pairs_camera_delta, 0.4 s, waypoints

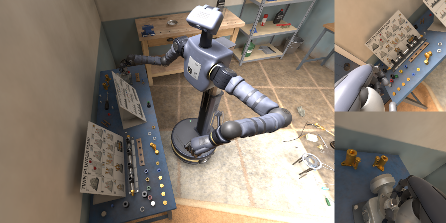R -421 -363 1563, -3 70 71, -84 -40 36, 10, tips 18 30 106, 18 64 108, 6 45 62, -10 42 56, -22 42 51. L 139 186 756, 3 63 77, 100 -3 -1, 23, tips 17 -21 106, 16 -73 108, 6 -44 74, -10 -40 66, -21 -39 60. Base. Camera 1860, -4 -63 -77

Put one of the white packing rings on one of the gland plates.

R: position x=+1 y=+6 z=+8 grip=-10 thumb thumb_x=+0 thumb_y=+4 thumb_z=-2 index index_x=+1 index_y=-4 index_z=-2 middle middle_x=+0 middle_y=+0 middle_z=+1 ring ring_x=+0 ring_y=+0 ring_z=+0 little little_x=+0 little_y=+0 little_z=+0 | L: position x=+0 y=+0 z=+0 grip=+1 thumb thumb_x=+0 thumb_y=+0 thumb_z=+0 index index_x=+0 index_y=+0 index_z=+0 middle middle_x=+0 middle_y=+0 middle_z=+0 ring ring_x=+0 ring_y=+0 ring_z=+0 little little_x=+0 little_y=+0 little_z=+0 | base forward=+0 left=+0 turn_left=+0.0
